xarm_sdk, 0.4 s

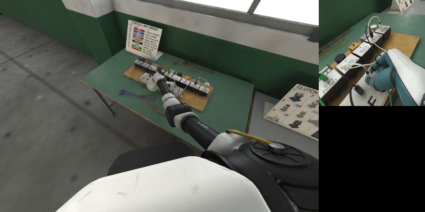R 648 -237 90, 67 -27 -69, -41 -91 -4, 1, tips 15 36 125, 16 58 126, 7 45 63, -10 43 56, -22 42 51. Base. Head -12 57. Camera 64 -17 736, 52 -11 -85, -21 -98 0
arm.set_servo_cartesian([648.2, -237.5, 90.0, -176.7, -46.4, -26.6])
arm.set_gripper_position(10)
arm.move_thumb(15.1, 35.7, 124.6)
arm.move_index(15.7, 58.4, 126.0)
arm.move_middle(6.8, 45.3, 62.8)
arm.move_ring(-10.1, 42.8, 56.1)
arm.move_little(-21.9, 41.8, 51.0)
base.move(0.0, 0.0, 0.0)
head.move(-12.3, 57.4)

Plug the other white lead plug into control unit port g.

arm.set_servo_cartesian([648.2, -237.3, 86.9, -176.7, -46.3, -26.5])
arm.set_gripper_position(0)
arm.move_thumb(16.9, 52.7, 118.3)
arm.move_index(18.7, 40.9, 119.3)
arm.move_middle(6.8, 45.3, 62.5)
arm.move_ring(-10.2, 43.0, 55.6)
arm.move_little(-21.8, 41.8, 50.5)
base.move(-0.1, -0.1, 0.0)
